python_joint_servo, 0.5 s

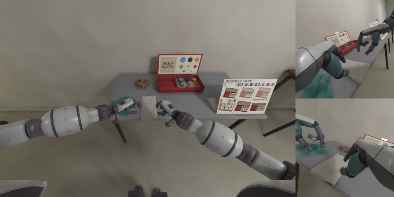R joints 27 50 -50 121 -1 -35 67, 581 -82 100, 36 39 -85, 86 21 46, 15, tips 21 33 153, 23 83 155, 8 55 93. L joints 58 60 -84 115 -1 -10 79, 577 83 110, 20 -51 -84, -72 50 -48, 15, tips 22 -33 154, 23 -83 155, 9 -54 93. Torso joints 554. Base. Head 0 48. Camera 127 0 732, 67 0 -74, 0 -100 0
right.servo_j([0.471, 0.866, -0.868, 2.109, -0.022, -0.602, 1.173])
right.gripper.move(0.015)
right.move_thumb(0.021, 0.033, 0.153)
right.move_index(0.023, 0.083, 0.155)
right.move_middle(0.008, 0.055, 0.093)
left.servo_j([1.019, 1.042, -1.457, 1.999, -0.018, -0.166, 1.374])
left.gripper.move(0.015)
left.move_thumb(0.022, -0.033, 0.154)
left.move_index(0.023, -0.083, 0.155)
left.move_middle(0.009, -0.054, 0.093)
torso.move(0.554)
base.move(0.000, 0.000, 0.000)
head.move(0.000, 0.837)

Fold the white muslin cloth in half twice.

right.servo_j([0.199, 0.777, -0.688, 2.142, -0.336, -0.518, 1.298])
right.move_thumb(0.022, 0.033, 0.153)
left.servo_j([0.564, 0.992, -1.073, 2.099, -0.445, -0.360, 1.632])
left.move_index(0.022, -0.083, 0.155)
head.move(0.002, 0.836)
